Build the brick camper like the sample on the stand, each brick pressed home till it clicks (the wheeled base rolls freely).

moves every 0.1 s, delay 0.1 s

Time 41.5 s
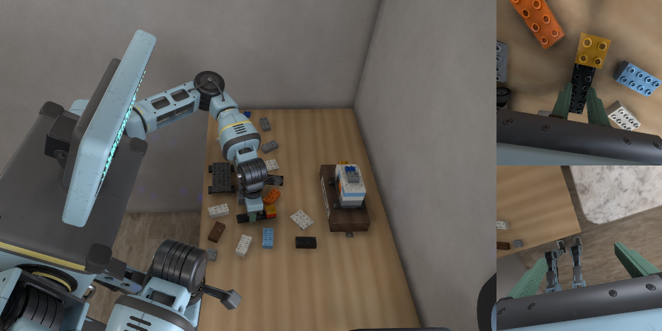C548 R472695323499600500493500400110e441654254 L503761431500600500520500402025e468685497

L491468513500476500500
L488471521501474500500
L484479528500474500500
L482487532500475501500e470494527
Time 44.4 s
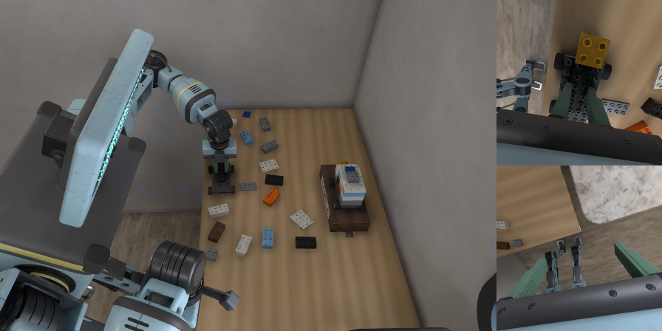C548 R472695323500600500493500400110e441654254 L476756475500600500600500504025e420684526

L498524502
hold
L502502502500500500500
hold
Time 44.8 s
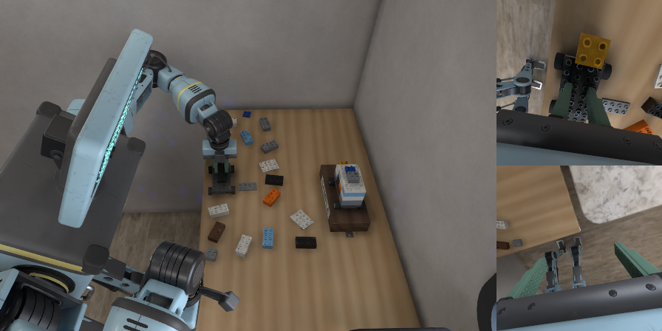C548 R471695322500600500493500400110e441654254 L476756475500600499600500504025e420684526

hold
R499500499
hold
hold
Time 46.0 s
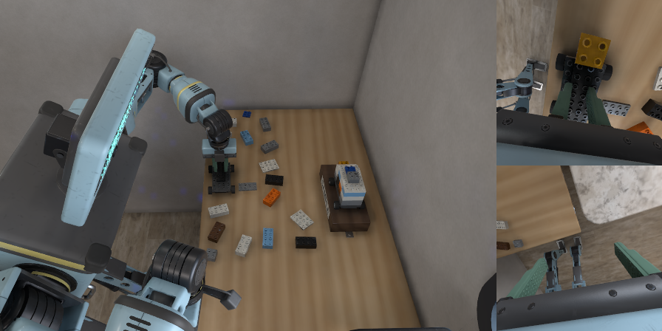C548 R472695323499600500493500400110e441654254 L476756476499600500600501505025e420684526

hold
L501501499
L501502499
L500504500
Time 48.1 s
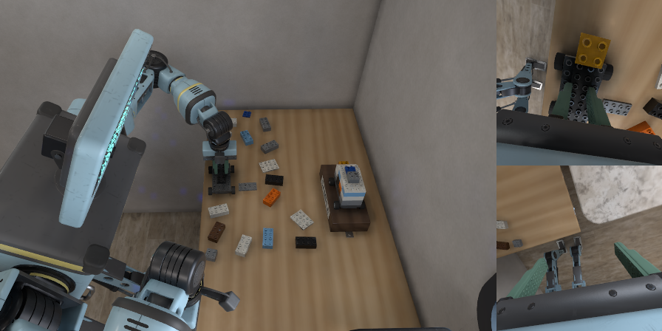C548 R472696323500600500493500400110e441654254 L476757475500600500600500504025e421685526

hold
hold
L500499500
L500494500
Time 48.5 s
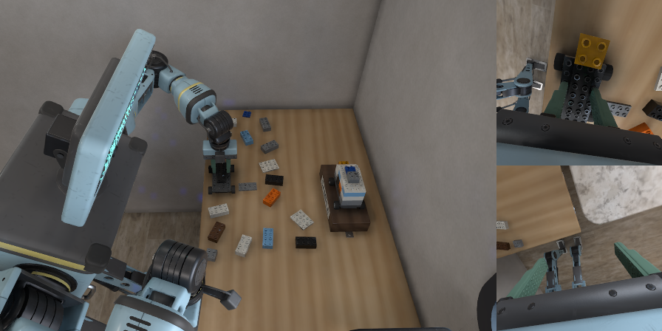C548 R472695323500600500493500400110e441654254 L476757476499600500600501504038e420685526

L501489499500499500500
L505489497500489500500
L510491495500479500500
L514494493500474500500
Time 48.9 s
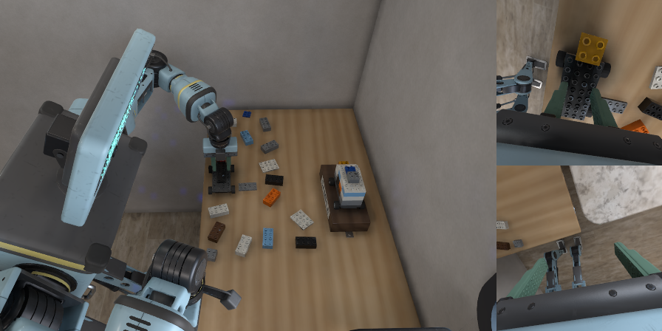C548 R472695323500600500493500400110e441654254 L477753475499600500599501511038e421684526

L517496492500473500500
L517498492500473500500
L517499492500473500505e520496494
L517500492500473500500
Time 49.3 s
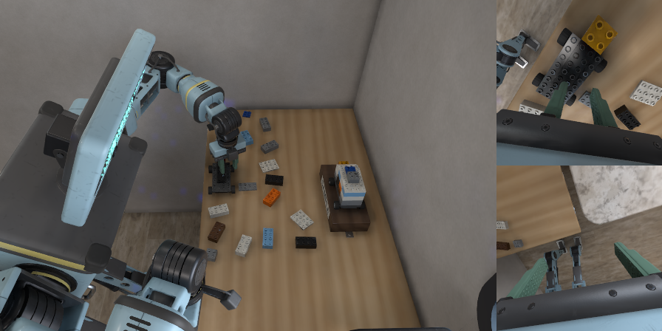C548 R472695323499600500493500400110e441654254 L484751472499600499587501549038e428684524

L518501492501472500500
L517503492501472500500
L517504492500473500505
L517505492500473500500
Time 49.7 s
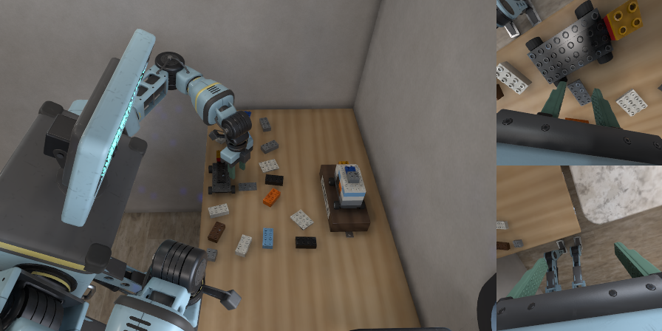C548 R472695323499600500493500400110e441654254 L491752468499600500559500580043e436683521

L516507492500473500500
L513510494500473500500
L510511496500473499500
L506510497500477499500
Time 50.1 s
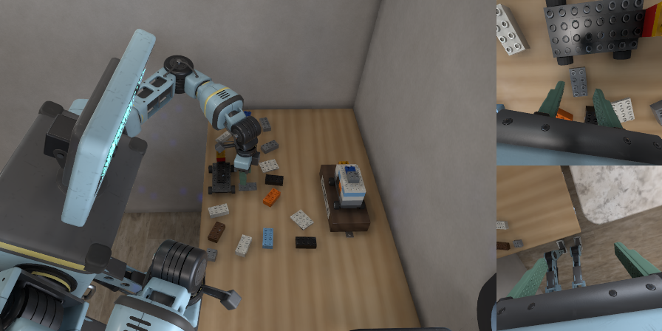C548 R472695323499600500493500400110e441654254 L498755465499600499522501597048e443684517

L503508498500483500500
L501504500500490500500
hold
L500500500
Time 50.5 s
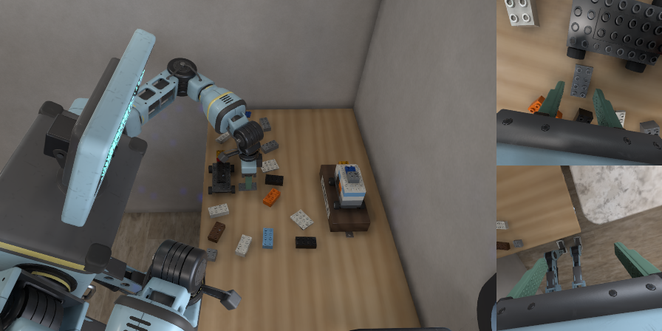C548 R472695323499600500493500400110e441654254 L500758465500600499496501600048e445686516

hold
L500501500
L499507501500499500500
L498513502500498500500
L499516502e503500498
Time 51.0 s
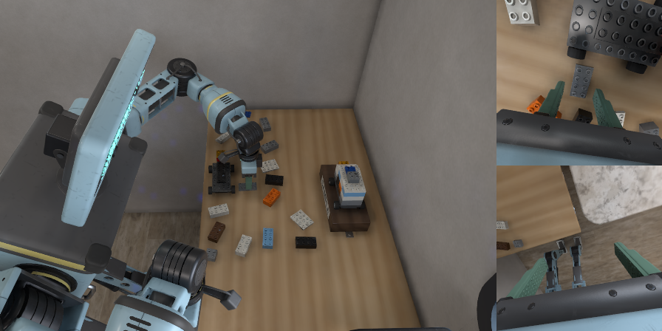C548 R472695323499600500493500400110e441654254 L500759465500600499495501600048e445686516

L500516501e503501498
L500511500
L499506499500500500460
L500502500500500500460
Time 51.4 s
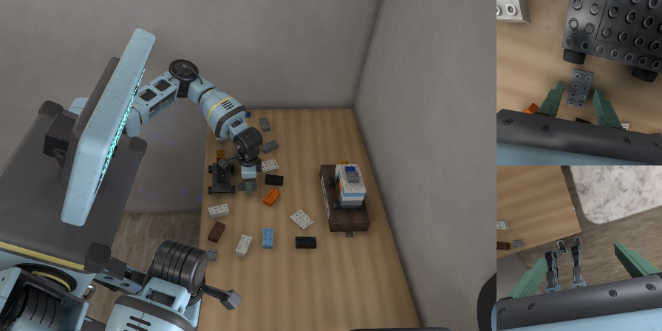C548 R472695323499600500493500400110e441653254 L500766465500600499494501600048e446687516

L500501500500500500460
L500500500500500500468
L500499500
L500493500
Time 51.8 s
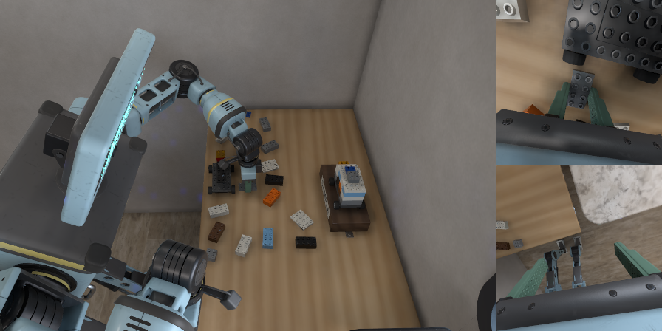C548 R472695323499600500493500400110e441654254 L499766465500600499494501600031e446687516

L500486500500502500500
L500490499500511500500
L501498499500520500500
L501502499500525500500
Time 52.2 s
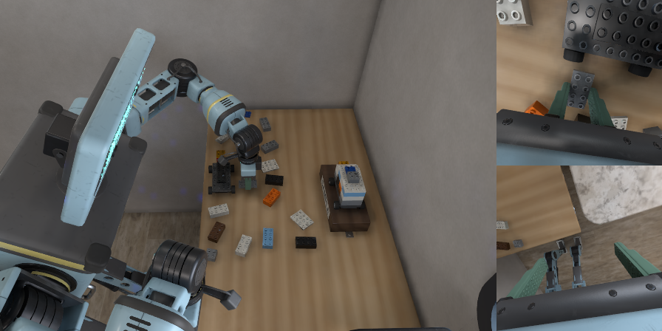C548 R472695323499600500493500400110e441654254 L499762465500600499501501600031e445686516

L501503499500526500500
L501503499500523500500
L501502500500517500500
L500505500500509500500
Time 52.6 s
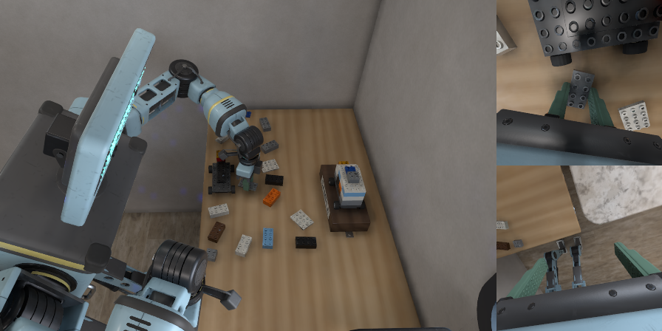C548 R472695323499600500493500400110e441654254 L500763465500600499537501593031e446687516

L500509500
L500508500
L500504500
hold
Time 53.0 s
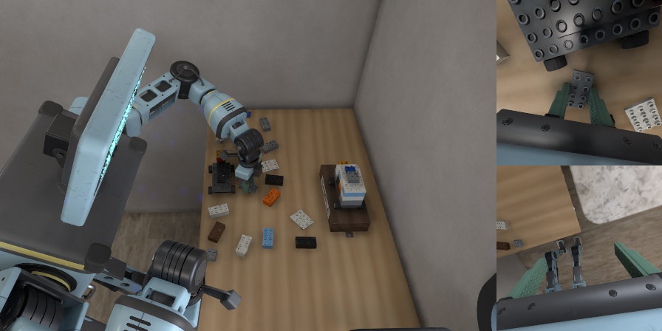C548 R472695323499600500493500400110e441654254 L500766464500600499544501590031e446688515

hold
L500501500500500500513
hold
L500495500e499496501
L500487500e498492502
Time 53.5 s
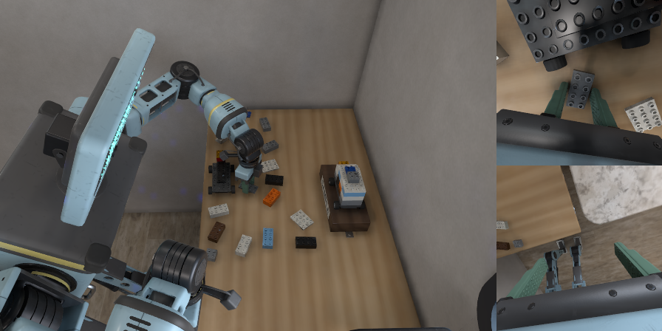C548 R472695323499600500493500400110e441654254 L500766464500600499544501590044e446688515

L500479501
L499476500500502500500
L500482500500511500500
L500492500500521500506
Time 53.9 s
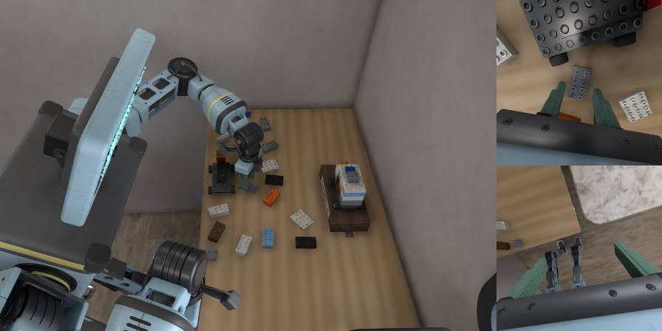C548 R472695323499600500493500400110e441654254 L500758465500600499545501589044e445685516

L500495500500526500500
L500495500500527500500
L500495500500527500500
L500496500500527500506e499496501
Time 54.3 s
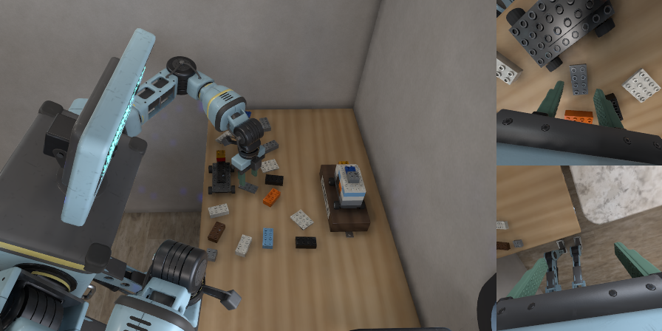C548 R472695323499600500493500400110e441654254 L500755465500600500573500568050e445684516

L500498500500528500500e500497500
L500501500500528500500
L500504500500527500500
L500505500500527500506
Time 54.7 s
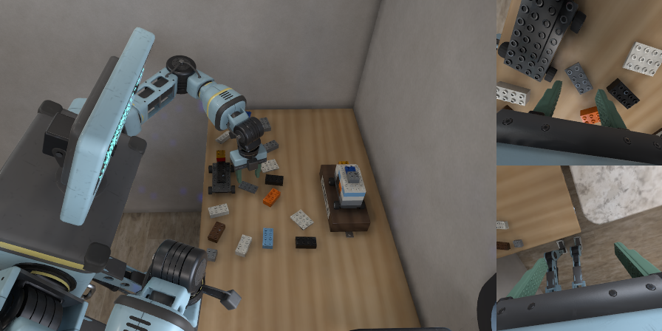C548 R472695323500600500493500400110e441653254 L500754465500600500595500532056e445684516

L500505500500527500500
L500505500500527500500e502498499
L500505500500527500500
L501504500499527500500
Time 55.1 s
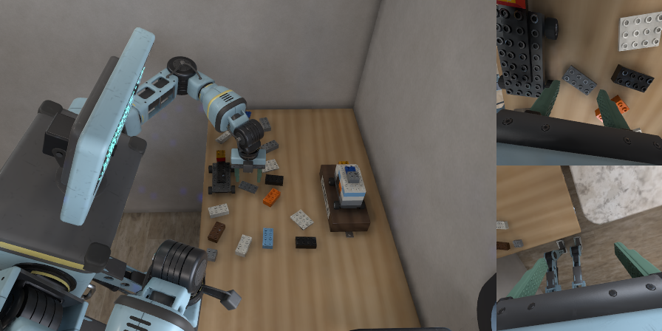C548 R472695323499600500493500400110e441653254 L500757465499600500600501491062e445684516

L500503500499523500500
L500502500500517500500
L500501500500510500500
hold
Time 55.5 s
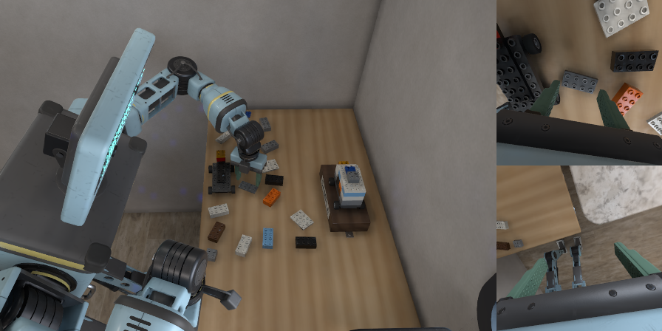C548 R472695323499600500493500400110e441653254 L500758465500600500591500458062e446684516

hold
L500506500
L500513499501501500500
L500516499
